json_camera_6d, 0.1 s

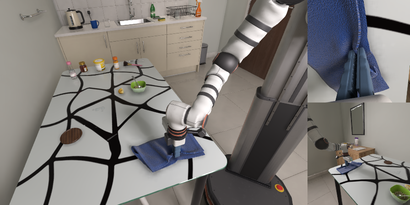R 89 200 618, 6 81 58, 30 54 -79, 4. Camera 553, -5 -81 -59
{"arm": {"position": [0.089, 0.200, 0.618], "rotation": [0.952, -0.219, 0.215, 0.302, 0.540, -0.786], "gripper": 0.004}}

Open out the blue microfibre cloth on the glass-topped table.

{"arm": {"position": [0.078, 0.171, 0.633], "rotation": [0.951, -0.225, 0.211, 0.298, 0.496, -0.815], "gripper": 0.000}}
